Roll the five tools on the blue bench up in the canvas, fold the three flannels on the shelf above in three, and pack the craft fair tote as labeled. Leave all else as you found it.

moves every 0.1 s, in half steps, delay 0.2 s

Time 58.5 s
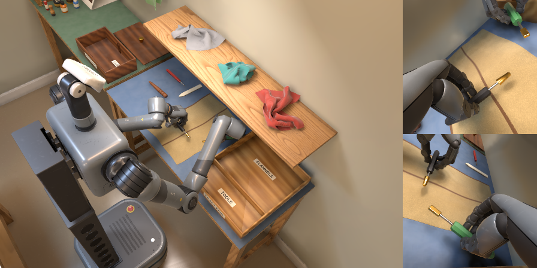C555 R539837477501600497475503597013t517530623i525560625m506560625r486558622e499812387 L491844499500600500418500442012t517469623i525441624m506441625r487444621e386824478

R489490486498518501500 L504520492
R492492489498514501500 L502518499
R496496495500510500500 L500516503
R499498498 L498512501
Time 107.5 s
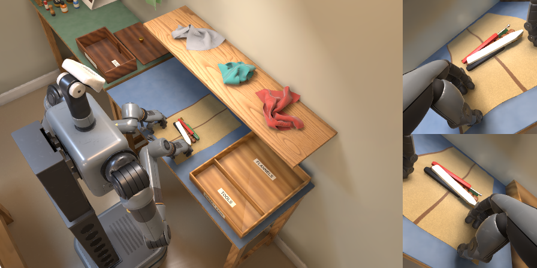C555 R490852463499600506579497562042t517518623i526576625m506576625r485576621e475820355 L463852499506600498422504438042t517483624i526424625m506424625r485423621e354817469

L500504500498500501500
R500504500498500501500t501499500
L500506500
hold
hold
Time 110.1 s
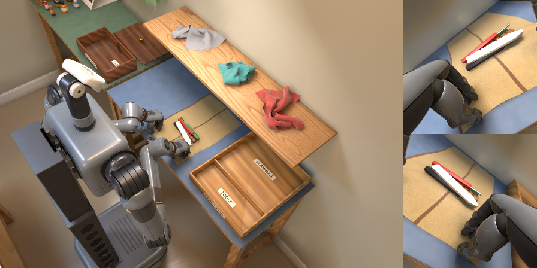C555 R490852463498600506579498562013t517519624i524549624m506550625r487553621e476820356 L463852499505600497422503438014t517482624i524451624m506451625r487452621e355818469

Rt500505499i500501500m500499500r500498500 Lt502479494i499510496
Rt501509498i500496498m500498499 Lt500502502i500496502m500498502
Rt500502502i500501501m500500501 Lt500500502i500498501m500498502
Rt500502502 Lt500498502
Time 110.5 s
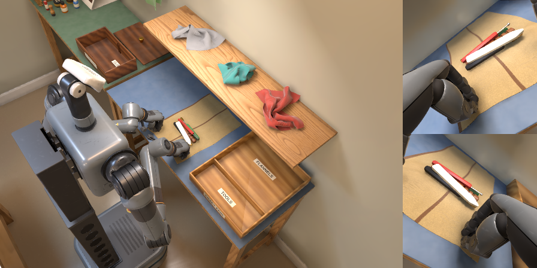C555 R491852463498600506579498562000t517533622i523546623m506547624r487548621e475820356 L464853499505600497422503438000t517464622i523455623m506455622r487453621e355817469

Rt500503501 L502502499t500496501
Rt500505500 Lt500495500
Rt500506500 Lt500493500
Rt500506500 Lt501493500
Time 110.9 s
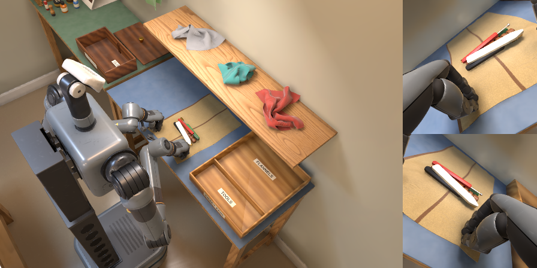C555 R490852463499600506579498562000t517536624i524549624m506547625r487547621e475820356 L464852499506600498422503438000t516464624i524452624m506453624r487453621e355817469

Rt500507499i500501500 Lt501492499
Rt500509499 Lt501491498i500502499
Rt501509497i500497499m500498499 Lt502485495i499507497m500504498
Rt502516494i499491497m500496498 Lt503478492i499511495m500506497
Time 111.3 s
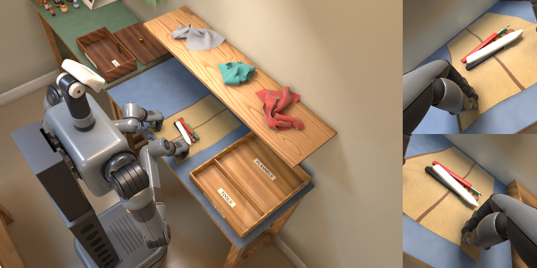C555 R490852463499600506579498562000t517538625i524550625m506548625r487547621e475820356 L464852499506600498422503438000t516462625i524451625m506452625r487453621e355818469

Rt503523491i499486495m500493497 Lt503476490i499513494m500507496
R501500502t503522491 L501500502m500506497
Rm500494497
hold
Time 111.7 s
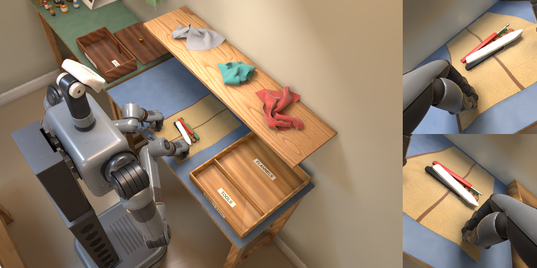C555 R490852463499600506579498562000t517541624i524550625m506547625r487547621e475820356 L464852499505600498422503438000t516459624i524451624m506453625r487453621e355818469

hold
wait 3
R500502500498500501500 L500502500498500501500
R499502498498500504500 L499502498497500502500
R496502495 L495502496498500504500
